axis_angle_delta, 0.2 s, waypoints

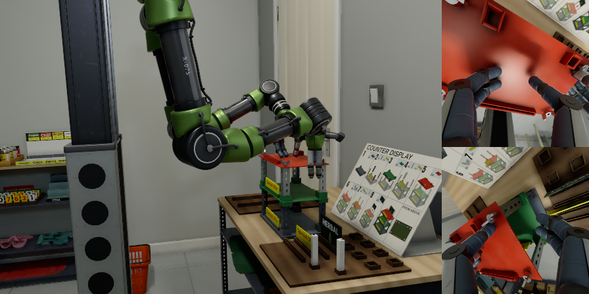R 532 37 236, 19 39 -90, -40 -80 -44, 64, tips 0 -40 145, 12 40 146, -12 40 147. L 499 178 259, 6 -14 -99, 34 -93 16, 43, tips 0 30 145, 12 -30 147, -12 -29 147. Base. Camera 23 -1069 474, 18 97 -14, 98 -19 -3

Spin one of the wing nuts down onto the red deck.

right position: 0.9 0.5 0.0; rotation: -0.13 0.74 -0.65 0.1; gripper: 6.9; thumb: 0.0 -0.6 0.0; index: 0.0 0.0 0.1; middle: 0.0 0.0 0.0
left position: -0.1 0.0 -1.3; rotation: -0.99 0.12 -0.02 1.2; gripper: 5.2; thumb: 0.0 0.0 0.0; index: 0.0 -0.9 0.2; middle: 0.0 -0.8 0.3
base: 0.0 0.0 0.0
